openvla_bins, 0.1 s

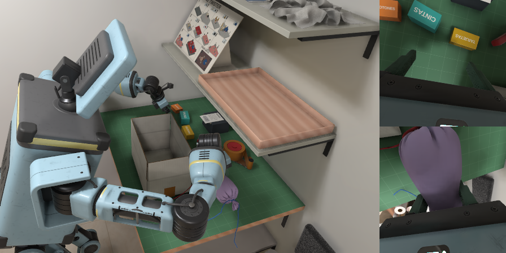R 111 210 1220, 20 73 66, 90 -41 18, 57. L -110 -70 1694, 38 63 68, 39 55 -74, 110. Base. Camera 1861, 7 -81 -58

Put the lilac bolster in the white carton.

122 115 110 130 128 127 127 128 128 128 128 128 128 255 128 128 128
